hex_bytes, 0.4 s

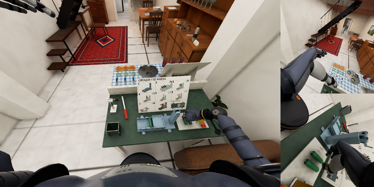R 356 673 298, 11 89 43, -98 16 -9, 14, tips 15 26 124, 15 67 125, 6 44 74, -10 40 66, -22 39 60. L -286 54 365, 46 65 61, 72 13 -68, 96, tips 15 12 123, 21 -106 124, 4 -106 125, -13 -107 122, -28 -104 102. Base. Head -1 52. Camera 1525, 0 78 62, 100 0 0

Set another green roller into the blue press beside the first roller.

83981589F7EA80180AD9E800800800800800800800800800800800800800800800800800800800800800000800800800800800800800800800800800800800800800800800800800800
